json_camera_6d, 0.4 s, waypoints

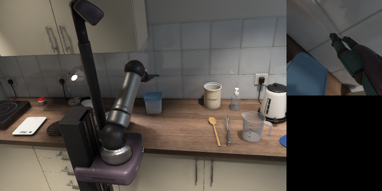R 66 -61 1756, 42 71 57, 16 -67 72, 34, tips 65 99 75, 27 143 97, 5 153 103, -17 143 100, -39 121 87. Camera 989, -10 -87 -48
{"arm": {"position": [0.066, -0.061, 1.756], "rotation": [-0.893, 0.209, 0.398, 0.165, -0.672, 0.722], "gripper": 0.034, "thumb": [0.065, 0.099, 0.075], "index": [0.027, 0.143, 0.097], "middle": [0.005, 0.153, 0.103], "ring": [-0.017, 0.143, 0.100], "little": [-0.039, 0.121, 0.087]}}

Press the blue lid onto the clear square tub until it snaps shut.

{"arm": {"position": [0.066, -0.061, 1.756], "rotation": [-0.893, 0.209, 0.398, 0.164, -0.673, 0.721], "gripper": 0.000, "thumb": [0.035, 0.058, 0.087], "index": [0.018, 0.051, 0.125], "middle": [0.006, 0.045, 0.086], "ring": [-0.011, 0.045, 0.088], "little": [-0.027, 0.050, 0.088]}}
